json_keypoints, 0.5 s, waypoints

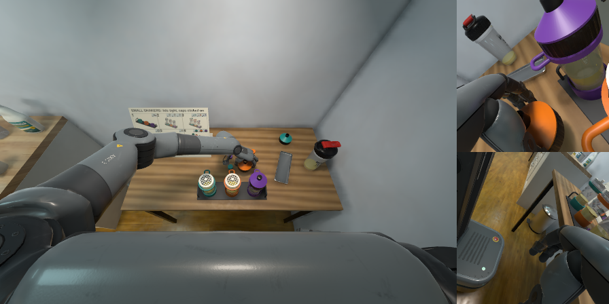R 130 -357 841, 0 1 -100, 27 96 1, 81, tips 17 -2 124, 28 95 125, 6 95 125, -17 95 121. L 496 -88 890, 0 1 -100, 1 100 1, 69, tips 16 -3 124, 27 -88 125, 6 -90 125, -13 -42 57. Base. Head 0 58. Camera 119 0 1621, 53 0 -85, 0 -100 0
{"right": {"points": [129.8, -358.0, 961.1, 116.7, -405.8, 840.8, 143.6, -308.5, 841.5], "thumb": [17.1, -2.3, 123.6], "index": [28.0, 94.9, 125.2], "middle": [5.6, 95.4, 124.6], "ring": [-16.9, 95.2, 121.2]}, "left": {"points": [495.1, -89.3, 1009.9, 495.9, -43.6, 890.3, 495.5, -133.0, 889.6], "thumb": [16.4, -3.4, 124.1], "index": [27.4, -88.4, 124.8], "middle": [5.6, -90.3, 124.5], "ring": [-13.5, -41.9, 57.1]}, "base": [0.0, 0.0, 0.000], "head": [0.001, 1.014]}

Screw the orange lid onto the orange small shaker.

{"right": {"points": [129.8, -357.4, 982.3, 116.6, -405.4, 861.9, 143.7, -307.6, 862.7], "thumb": [16.9, -2.4, 123.6], "index": [27.8, 94.9, 125.3], "middle": [5.6, 95.7, 124.3], "ring": [-17.0, 94.5, 121.1]}, "left": {"points": [495.3, -89.8, 1031.2, 496.0, -51.3, 911.5, 495.6, -126.2, 910.9], "thumb": [18.9, -35.6, 121.5], "index": [26.4, -72.7, 124.7], "middle": [5.6, -74.3, 122.6], "ring": [-13.2, -41.1, 57.5]}, "base": [-0.1, 0.0, 0.000]}
